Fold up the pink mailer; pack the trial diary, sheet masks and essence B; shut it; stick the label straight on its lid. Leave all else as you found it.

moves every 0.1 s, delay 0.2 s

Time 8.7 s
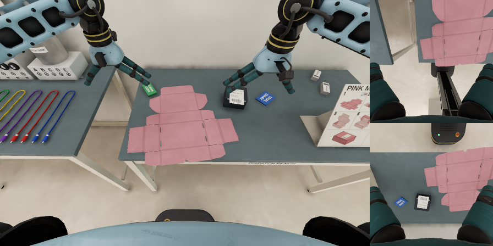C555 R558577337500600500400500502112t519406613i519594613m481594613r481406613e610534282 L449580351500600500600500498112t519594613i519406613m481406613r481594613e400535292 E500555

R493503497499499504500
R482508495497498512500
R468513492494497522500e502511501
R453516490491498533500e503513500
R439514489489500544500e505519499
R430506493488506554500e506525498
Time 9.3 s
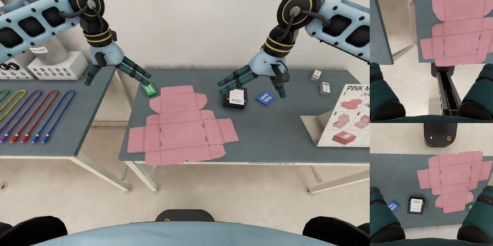C555 R550581336482598495402482500112t519406613i519594613m481594613r481406613e611537282 L449580351500600500600500498112t519594613i519406613m481406613r481594613e400535292 E500555

R427493502487514562500e509529494
R435481519486526567500e510533491
R452474542485540568500e510534490
R481478568482554564500e511536486
R517497589478568555500e512536482
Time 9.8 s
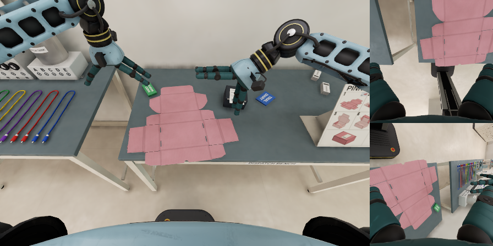C555 R522578338417556493444420523112t519406613i519595613m481595613r481405613e614547280 L449580351500600500600500498112t519594613i519406613m481406613r481594613e400535292 E500555

R557529600471578543500e512535479
R592571593462584529500e512532477
R619613569452584515500
R631647529443579503500e510527475
R629658486437570496500e509523475
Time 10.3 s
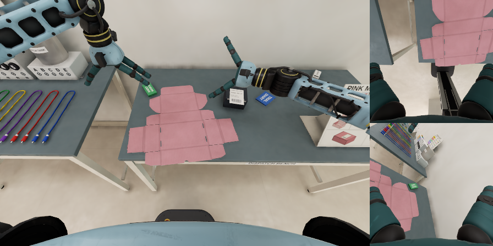C555 R546594376434522572546436562112t519406613i519595613m481595613r481405613e618559273 L449580351500600500600500498112t519594613i519406613m481406613r481594613e400535292 E500555

R612640454436558495500e508518477
R587604439441546498500e507509482
R560566439449536502500e506503486
R537538444457527505500e504500491
R522522452465520507500e503500493
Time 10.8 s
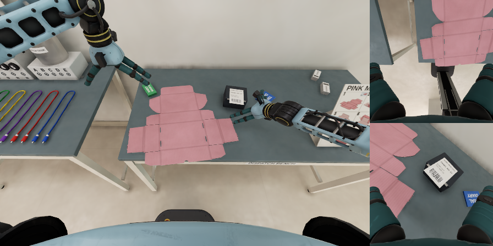C555 R582637364483574565584476549112t519406613i519595613m481595613r481405613e621565264 L449580351500600500600500498112t519594613i519406613m481406613r481594613e400535292 E500555

R511512461472514507500
R505506471480509506500
R502502482
hold
hold
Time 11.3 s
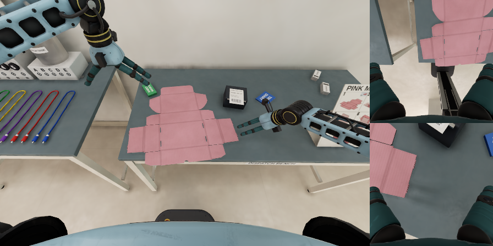C555 R588644349486591538593500536112t519406613i519595613m481595613r481405613e622564262 L449580351500600500600500498112t519594613i519406613m481406613r481594613e400535292 E500555

hold
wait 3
R499499498
R499498498
hold
hold
